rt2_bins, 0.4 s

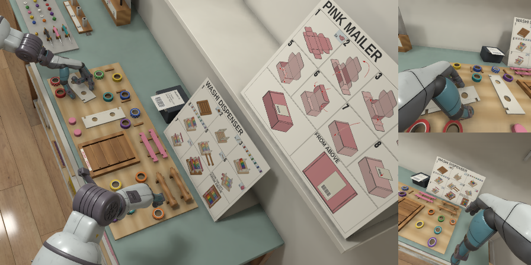R 658 -304 243, 0 20 -98, 100 -1 0, 119, tips 21 -14 152, 30 130 154, 6 130 155. L 720 352 29, 15 -60 -79, -97 -24 0, 40, tips 22 -17 153, 22 -100 155, 9 -55 93. Base. Camera 403 -839 1388, 39 48 -79, 88 -45 16

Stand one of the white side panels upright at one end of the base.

0 128 128 128 128 128 128 0 128 128 128 128 128 128 128 128 128 129 129 147 128 128 126 170 128 128 128 128 128 128 128 128 128 128 128 128
